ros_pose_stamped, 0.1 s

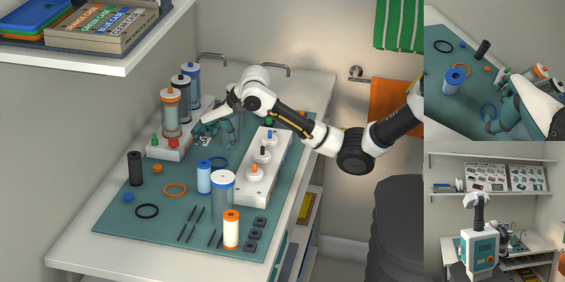R 561 -372 907, 1 0 -100, 99 -15 1, 40, tips 15 9 116, 15 85 117, 6 44 74, -10 41 66, -22 39 60. Base. Camera 373 1238 1889, 10 -85 -51, -99 -11 -1
pose: {position: {x: 0.5607, y: -0.3715, z: 0.9072}, orientation: {x: 0.759, y: 0.651, z: 0.002, w: 0.003}}
gripper: {position: 0.0399}
thumb: {thumb_x: 0.0152, thumb_y: 0.0093, thumb_z: 0.1161}
index: {index_x: 0.0152, index_y: 0.0846, index_z: 0.1172}
middle: {middle_x: 0.0065, middle_y: 0.0438, middle_z: 0.0745}
ring: {ring_x: -0.0101, ring_y: 0.0406, ring_z: 0.0663}
little: {little_x: -0.0216, little_y: 0.0392, little_z: 0.0601}
base: {forward: 0.0000, left: 0.0000, turn_left: 0.000}

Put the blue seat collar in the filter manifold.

pose: {position: {x: 0.5568, y: -0.4022, z: 0.8702}, orientation: {x: 0.766, y: 0.643, z: 0.002, w: 0.005}}
gripper: {position: 0.0401}
thumb: {thumb_x: 0.0151, thumb_y: 0.0091, thumb_z: 0.1161}
index: {index_x: 0.0153, index_y: 0.0847, index_z: 0.1168}
middle: {middle_x: 0.0065, middle_y: 0.0430, middle_z: 0.0740}
ring: {ring_x: -0.0102, ring_y: 0.0407, ring_z: 0.0663}
little: {little_x: -0.0212, little_y: 0.0390, little_z: 0.0605}
base: {forward: 0.0000, left: -0.0001, turn_left: 0.000}
